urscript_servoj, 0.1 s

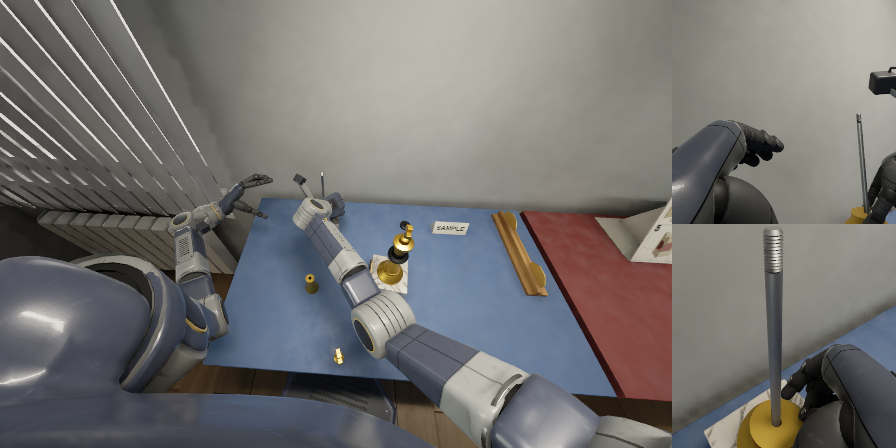R joints -51 52 8 33 -51 -58 116, 603 200 870, 39 41 -82, 74 -67 1, 33, tips 15 13 124, 15 79 125, 7 44 74, -10 42 63, -22 40 57. L joints 60 29 -19 54 104 -83 -66, 521 370 943, 47 -76 -45, -70 -1 -71, 96, tips 15 12 123, 21 -106 124, 4 -106 125, -13 -107 122, -28 -104 102. Torso joints 623. Base. Head 16 53. Camera 104 22 1475, 57 16 -81, 27 -96 0
servoj([-0.8850, 0.8990, 0.1385, 0.5766, -0.8964, -1.0109, 2.0304]) # right
rq_move(166) # right
set_thumb([0.015, 0.013, 0.124]) # right
set_index([0.015, 0.079, 0.125]) # right
set_middle([0.007, 0.044, 0.074]) # right
set_ring([-0.010, 0.042, 0.063]) # right
set_little([-0.022, 0.040, 0.057]) # right
servoj([1.0532, 0.5008, -0.3232, 0.9492, 1.8159, -1.4507, -1.1555]) # left
rq_move(0) # left
set_thumb([0.015, 0.012, 0.123]) # left
set_index([0.021, -0.106, 0.124]) # left
set_middle([0.004, -0.106, 0.125]) # left
set_ring([-0.013, -0.107, 0.122]) # left
set_little([-0.028, -0.104, 0.102]) # left
set_torso([0.623])
set_base([0.000, 0.000, 0.0000])
set_head([0.2707, 0.9337])

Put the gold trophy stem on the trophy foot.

servoj([-0.8954, 0.8559, 0.1473, 0.6622, -0.8797, -1.0372, 1.9930]) # right
rq_move(153) # right
set_thumb([0.015, 0.010, 0.124]) # right
set_index([0.015, 0.083, 0.125]) # right
set_ring([-0.010, 0.041, 0.064]) # right
set_little([-0.022, 0.040, 0.058]) # right
servoj([1.0536, 0.4998, -0.3232, 0.9512, 1.8155, -1.4507, -1.1547]) # left
set_base([0.000, 0.000, -0.0002])
